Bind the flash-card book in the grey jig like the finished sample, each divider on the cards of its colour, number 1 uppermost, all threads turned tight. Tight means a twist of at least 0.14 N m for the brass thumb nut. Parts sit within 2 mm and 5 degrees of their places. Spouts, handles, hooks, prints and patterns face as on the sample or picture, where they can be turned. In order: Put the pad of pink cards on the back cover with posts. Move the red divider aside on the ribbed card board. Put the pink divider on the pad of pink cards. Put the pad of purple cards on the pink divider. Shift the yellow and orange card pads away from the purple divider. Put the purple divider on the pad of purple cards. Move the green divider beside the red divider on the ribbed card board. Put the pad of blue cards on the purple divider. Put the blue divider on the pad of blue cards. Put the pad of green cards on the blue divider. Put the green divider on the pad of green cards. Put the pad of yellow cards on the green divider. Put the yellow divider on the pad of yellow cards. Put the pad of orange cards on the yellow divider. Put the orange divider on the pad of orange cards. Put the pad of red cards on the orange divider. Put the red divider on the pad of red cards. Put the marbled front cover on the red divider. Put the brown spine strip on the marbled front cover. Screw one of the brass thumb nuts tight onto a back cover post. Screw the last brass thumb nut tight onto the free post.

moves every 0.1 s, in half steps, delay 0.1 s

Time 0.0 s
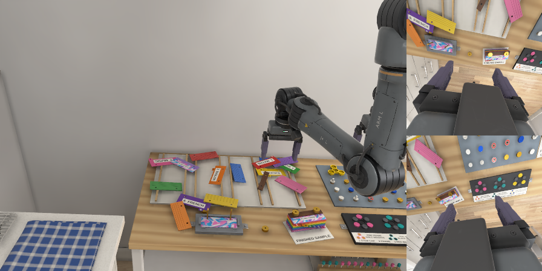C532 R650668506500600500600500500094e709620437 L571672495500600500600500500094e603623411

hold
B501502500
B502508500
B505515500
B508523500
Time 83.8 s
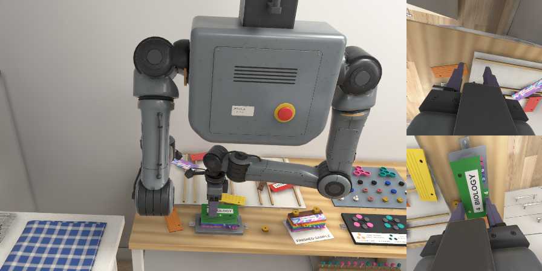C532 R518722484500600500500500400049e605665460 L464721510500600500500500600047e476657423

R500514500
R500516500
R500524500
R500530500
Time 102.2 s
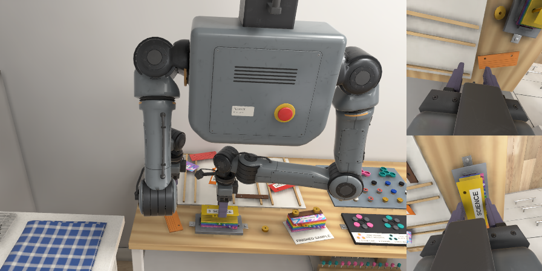C532 R526722484500600500500500400049e612664458 L481721510500600500500500400047e478657424

R500524500
R500528500
R500524500
R500516500
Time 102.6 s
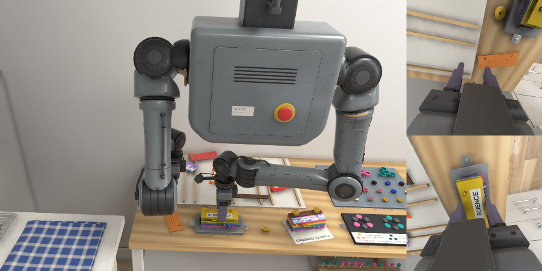C532 R526728484500600500500500400049e611664456 L481721510500600500500500400047e478657424

R500510500
hold
hold
hold
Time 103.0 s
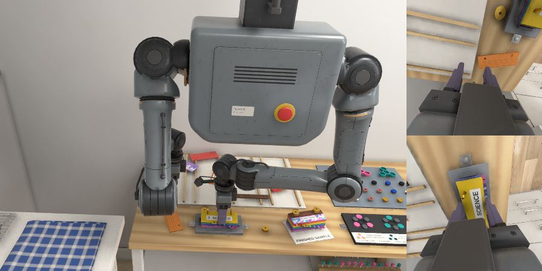C532 R526730484500600500500500400049e611664456 L481721510500600500500500400047e478657424

R501500502500500500513 L500502497500506500500
L501506492500516500500
L500516479500536500500
R499498498 L501524467500558500515
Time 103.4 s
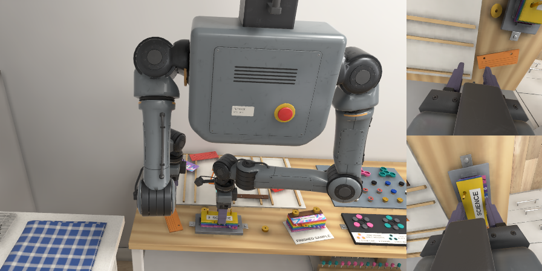C532 R526730484500600500500500400050e611664456 L481722509500600500491500400047e477657423

L501528462500574500500
R500498500 L500530457500582500500
R501488502 L500526455499584498500
R501476502500498500500 L501516456499582498500
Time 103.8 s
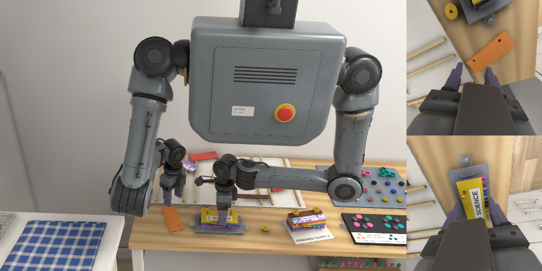C532 R526728484500600500500500400062e611664456 L481729499500600500432500427062e456654421

R509466508 L503508460500576500500
R520460517500496500500 L499504466500564500500
R536468532500492500500 L500502479499542498500
R557482546502490499500 L504500489500520497500
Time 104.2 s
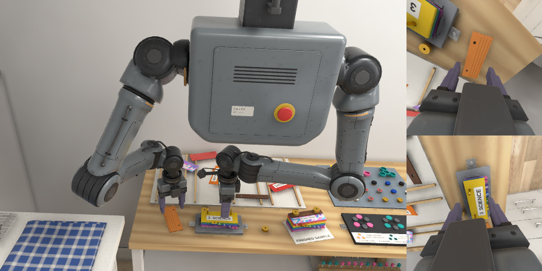C532 R530721488500600500504500400062e615663456 L481730492500600500406500466062e437649426

R574494560502486499500 L506500495500508497500
R582502572500482500500
R589508576500482500500
R593512578501482502500
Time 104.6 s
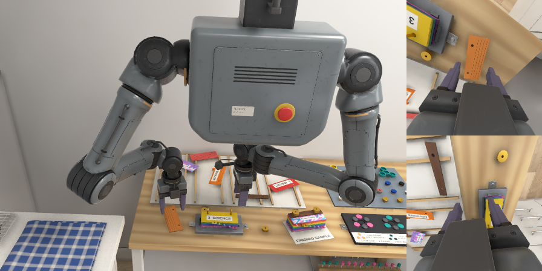C532 R548720503500600500516500401062e618661446 L482730491501600500405501469062e436648426

R593516581503482500500
R593516581502482499500
R594514582502482499500 L498500501
R593512581503482500500
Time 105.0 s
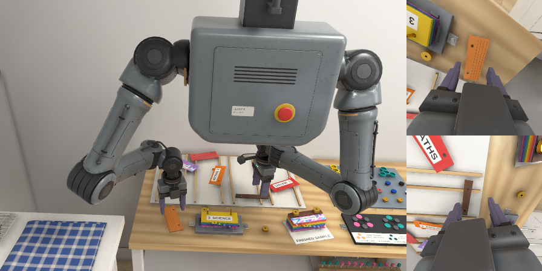C532 R566723518499600501527501404062e612661439 L482730491501600500405501469062e436648426

R591510579503482500500
R586506576503482500500
R575502567502484499500
R560500553502488499500
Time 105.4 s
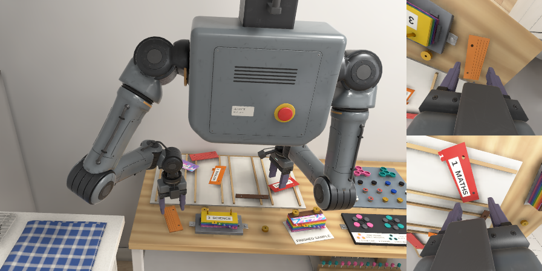C532 R588725536499600502542502409062e598664445 L482730491501600500405501469062e436648426

R542500538502492499500
R525500523500496500500
R512500511500498500500
R504500505
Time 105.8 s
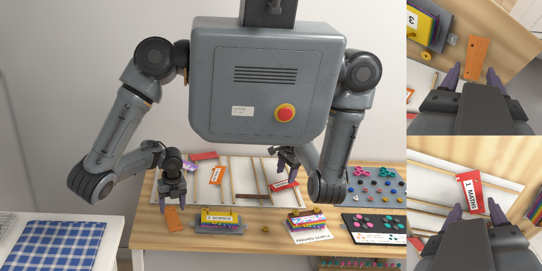C532 R595725542498600502545502411062e597665450 L482730491501600500405501469062e436648426

hold
hold
hold
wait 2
L500504497
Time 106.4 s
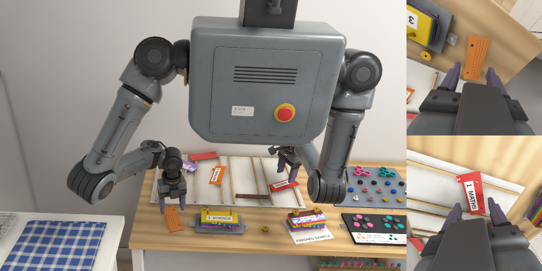C532 R595725542499600502545503411062e597665451 L482730491501600500405501469062e436648426

L500510494
L503524492
L503536492
L500538494
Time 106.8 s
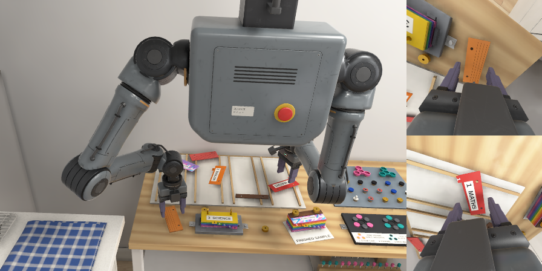C532 R595725542499600502545503411062e597665450 L482734490501600499405501469062e433647428

L499534498501500502500
L500524500
L500512500500500500500
hold
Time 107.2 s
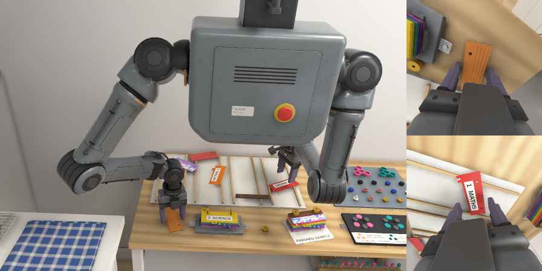C532 R595725542499600502545503411062e597665450 L482740489500600500405500469062e428646433

hold
L500502500500500500484
hold
hold
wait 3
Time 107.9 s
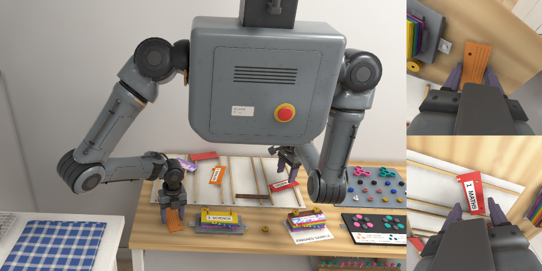C532 R595725542499600502545503411062e597665450 L482740489500600500405500469049e428646433

hold
L503502500500500500495
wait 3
L501498502499500498504
L503492500
L504476499500496500500
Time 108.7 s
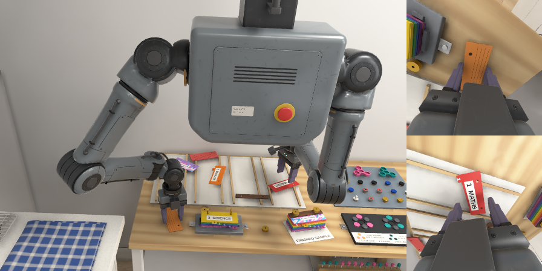C532 R595725542499600502545503411062e597665450 L482740489501600499405500469049e429646432

L509460498501492502500
L531446496500474500500
L557438495500454500500
L581442492500434500500
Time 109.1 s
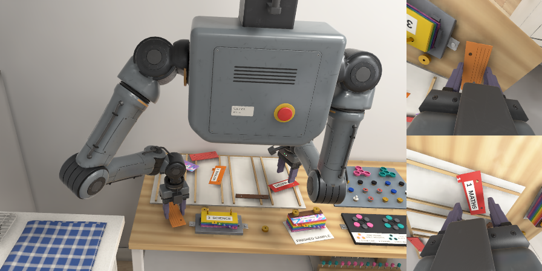C532 R594725542498600502545503411062e597665450 L485732489501600500408501460049e434647427

L594452492498422501505
L598468491500418500500
L600484492500416500500
L593496490500420500500
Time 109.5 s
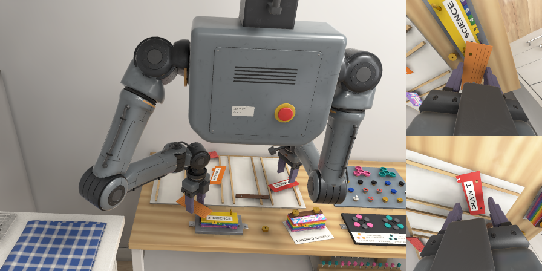C532 R595725542499600502545502411062e597665450 L505721487500600500444500417049e443651426

L589500489500426500500
L564500491500446500500
L539500495499468498500
L517500498499486498500
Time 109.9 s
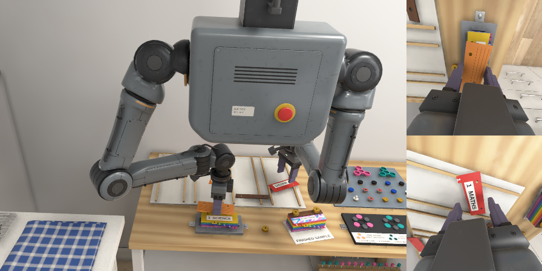C532 R595725542499600502545503411062e597665450 L523720485499600500493500400049e445658442

L504500499
hold
hold
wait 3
L502500499
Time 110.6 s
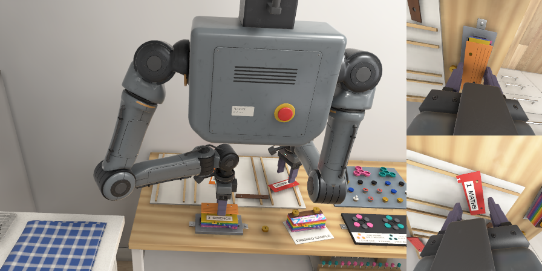C532 R595725542499600502545503411062e597665450 L525721485500600500499500400049e446658442

L502502496
L502506496
L500510497
L500514500
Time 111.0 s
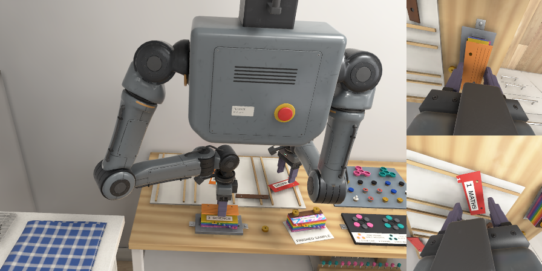C532 R595725542499600502545503411062e597665450 L526721484500600500499500400049e446658443

L500516500
L500522500
L500528500
L500524500
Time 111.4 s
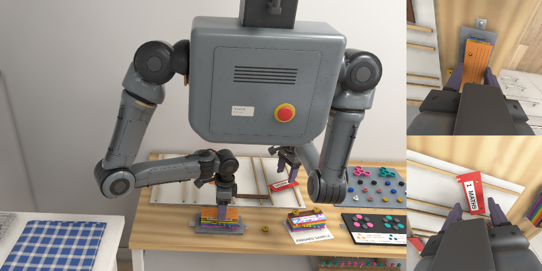C532 R595725542499600502545503411062e597665450 L526727484500600500499500400049e446659445

L500518500
hold
hold
hold
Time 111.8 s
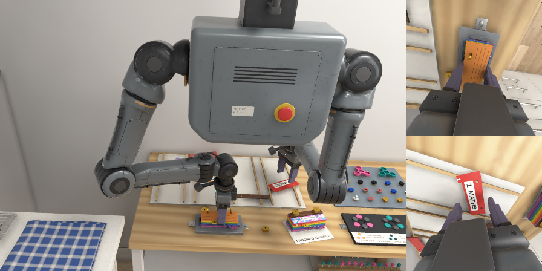C532 R595725542499600502545503411062e597665450 L526729484500600500499500400049e446659445

L500500500500498500513
hold
hold
hold
hold
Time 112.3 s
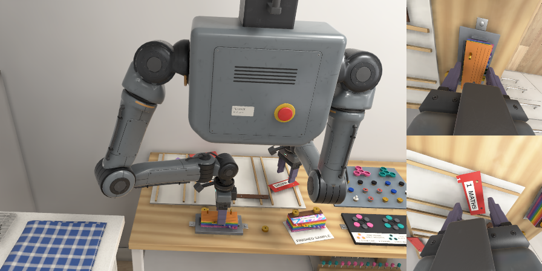C532 R595725542499600502545503411062e597665450 L526729484500600500500500400062e446659445

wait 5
L498496501
L498492504
L500490516502492499500
L502490533502482499500
